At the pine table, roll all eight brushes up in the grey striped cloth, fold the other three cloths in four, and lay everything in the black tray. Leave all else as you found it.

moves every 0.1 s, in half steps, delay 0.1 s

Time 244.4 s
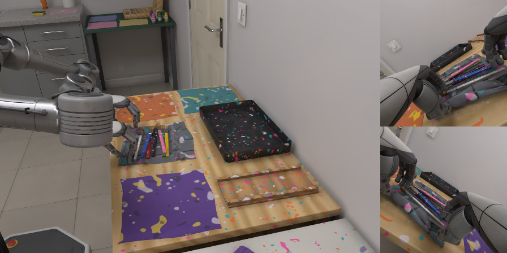C530 R439644473526596513594472521029t515528634i524573635m507573635r489573631e443571391 L436644513528596499406528479032t515473634i525425635m506425635r489424631e377621592

R517454503497500517500t499495500i500505500m500505500r500505500 L513454502498500516500t499505500i500495500m500495500r500495500e528462501
R514460503497500514500t500499500i500501500m500501500r500501500 L510458502497500514500t500502500i500498500m500498500r500498500e527462499
R510470502497500511500t499496500i500504500m500504500r500504500 L506468500498500510500t499505500i500495500m500495500r500496500
R504480502498500507500t499494500i500506500m500506500r500506500 L503480500498500507500t499505500i500496500m500496500r500496500
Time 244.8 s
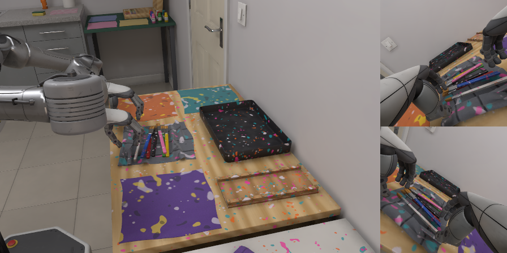C530 R442636473515598511596483522036t514525634i524577635m507577635r489577631e441561387 L439636513518598497404517479040t514477634i525421635m506421635r489420631e383614592

Rt499493500i500507500m500507500r500507500 L500488500i500496500
hold
R499498499
hold
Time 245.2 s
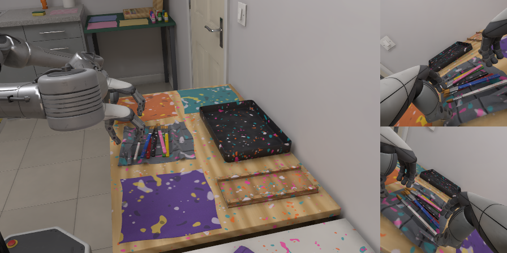C530 R443633474512599510597486522049t513518634i525584635m507584635r489584631e441559386 L439633513515599496403514479049t513482634i525416635m506417635r489416631e384612592

L500498503
R497500503 L500498508i500501500
R496502507 L502494517501500501500t500499500m500501500r500501500
R491504511 L505492528500500503500
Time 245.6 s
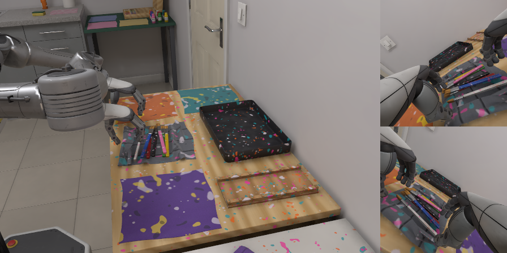C530 R443634474512599510597486522049t513518634i525584635m507584635r489584631e441559386 L439633514515599496403514479049t513482634i525417635m506417635r489416631e384612592

R490504513 L506488538500500503500t500498500m501500500
R488504514 L507486548500500503500t500499500i500501500m500501500
R488504517t500501500i500499500m500499500r500499500 L509484555498500504500t500498500m500500501r500501500
R488506520499502501500 L510482562500500506500t500494499i500503500m500502500e462464544
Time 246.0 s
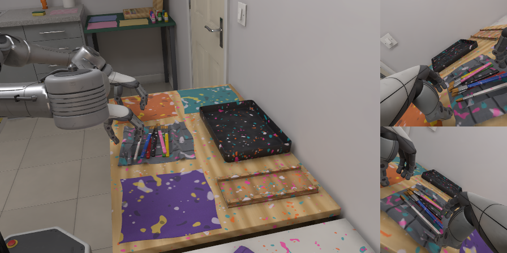C530 R441635477512599510597486522049t513518634i525584635m507584635r489584631e442561389 L441631523512599496403511479047t513481634i525418635m507418635r489417631e379609598

R488508525500504503500i500498500m500498500r500498500 L511482567500498506500t500499500i501500500m500501500r500501500e462458544
R484510532498504504500 L513480568500498506500i500501500r500501500
R482510536497506506500t500502500 L514480570500500506500t500502500m500501500r500501500
R482508539497506506500t500501500m500499500r500499500 L513480568500500506500
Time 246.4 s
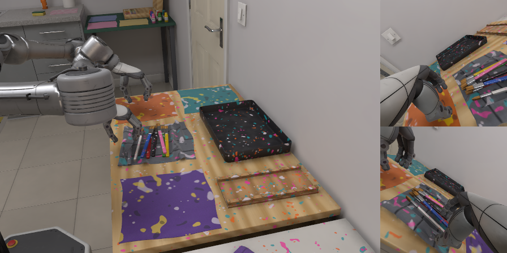C530 R438637484509599508598489519046t513519634i524582635m507582635r489583632e445564400 L444627539507600496403506478044t514479634i525419635m507419635r489418631e369599609

R481510541497506506500t500502500i500499500r500498500 L511482564500500506500t500499500r500501500
R481512541497506506500t500506499i500497500m500498500 L510482560498500504500t500494500i500503500m500501500
R484514538497508506500t500502500i500498500r500498500 L509484553500500503500t500499500i500501500r500501500
R485514534497506506500 L508486543500498503500t500496500i500503500m500502500r500501500
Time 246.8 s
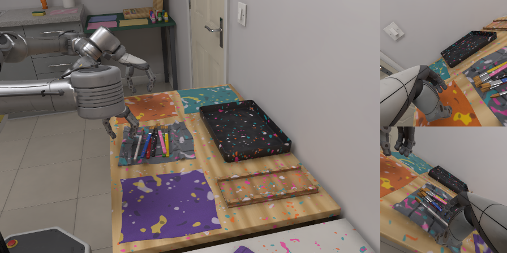C530 R434640491506600506599494515041t514523634i524580635m507581635r489581632e446566410 L446624551503600495402502478040t514476634i525421635m507420635r489419631e362594614

R487514527498504504500t500499500i500499500m500499500r500499500 L506488533500498503500t500501500i500501500m500501500r500501500
R490514518500504503500m500499500r500499500 L505490523t500501500r500501500
R493514510 L501494513501500501500i500499500
R496516504
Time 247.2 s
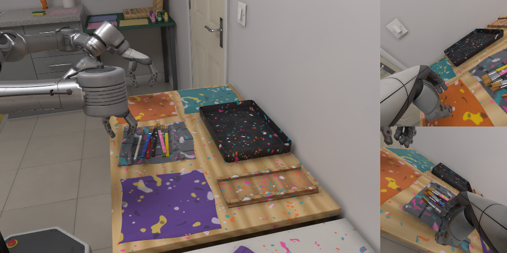C530 R432643497503600504599497511040t514523634i524579635m507579635r489580632e446570419 L447622558502600495403500478039t514477634i525422635m506421635r489420631e359590616

R497518503500500500500
R497518500
R497516500
R497512500
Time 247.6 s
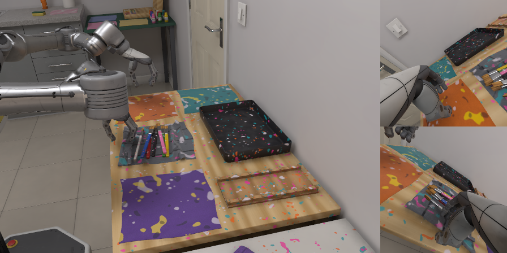C530 R432647498503600504599497511040t514523634i524579635m507579635r489579632e446573420 L447622558501600495403500478040t514477634i525421635m506421635r489421631e358590617

R499508499
hold
hold
hold
hold
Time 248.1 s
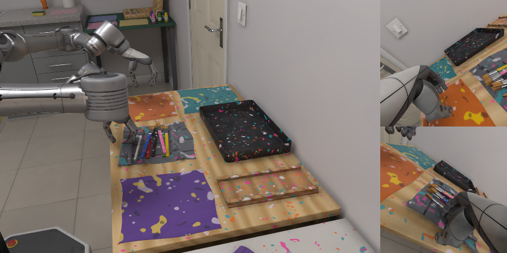C530 R432649498503600504599497511040t514523634i524579635m507579635r489579632e446574421 L447622558501600495403500478040t514477634i525421635m506421635r489421631e358590617

hold
L499498496
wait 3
R496502496
R493504496
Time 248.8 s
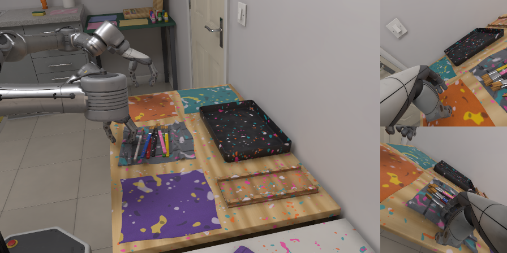C530 R432649498503600504599497511040t514523634i524579635m507579635r489579632e446574421 L447622558501600495403500478040t514477634i525421635m506421635r489421631e359590616

R490502496
R489500497
R487502495
R485502495
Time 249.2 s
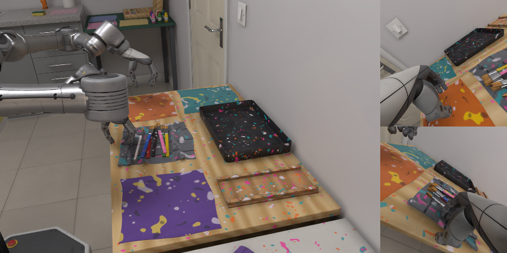C530 R430649497503600504599497511040t514523634i524579635m507579635r489579632e446575421 L447622558501600495403500478040t514477634i525421635m506421635r489421631e359590616

R483500497
R483500497
R485500495
R485500495
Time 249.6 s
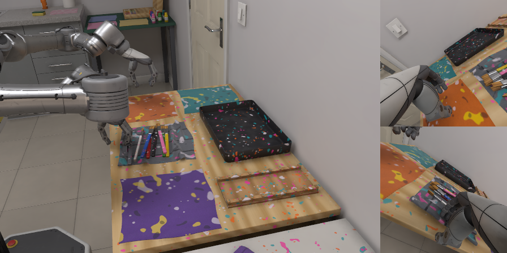C530 R427650497503600504599497511040t514523634i524579635m507579635r489579632e445575423 L447622558501600495403500478040t514477634i525421635m506421635r489421631e359590616

R483500497
R483500497
R483502497
R482502495
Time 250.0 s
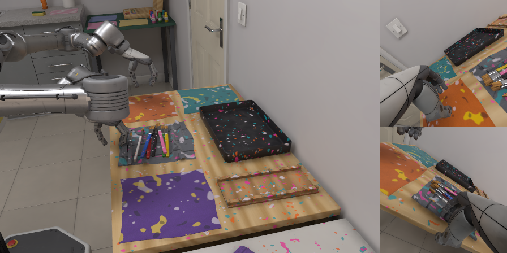C530 R424650496503600504599497511040t514523634i524579635m507579635r489579632e445576424 L447622558501600495403500478040t514477634i525421635m506421635r489421631e359590616

R480500494e498494513
R480498494e498486516
R480498494e497486517
R478500494e498490516
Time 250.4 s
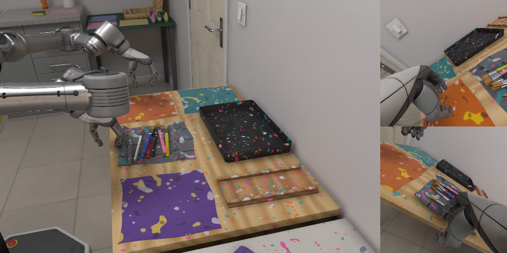C530 R420650495503600504599496511040t514523634i524579635m507579635r489579632e445575427 L447622558501600495403500478040t514477634i525421635m506421635r489421631e359590616

R478500494e497492517
R480500494
R487498495
R490498496e497486511
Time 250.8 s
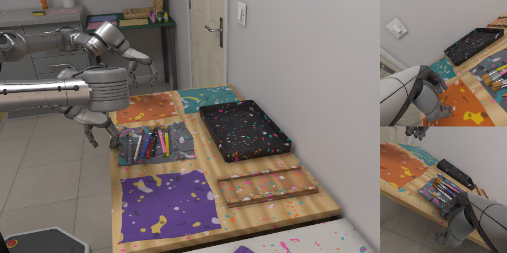C530 R416650495503600504599497511040t514523634i524579635m507579635r489579632e444574430 L447622558501600495403500478040t514477634i525421635m506421635r489421631e359590616

Re501484507
hold
hold
hold
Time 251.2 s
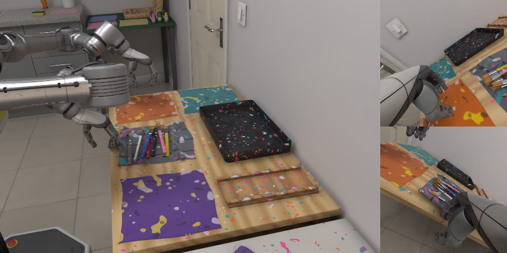C530 R415650494503600504599497511040t514523634i524579635m507579635r489579632e444572432 L447622558501600495403500478040t514477634i525421635m506421635r489421631e359590616

R499488499t500498500i500502500m500502500r500502500
R501478499
R504466499t499496500i500505500m500505500r500505500
R506460500t500499500i500501500m500501500r500501500
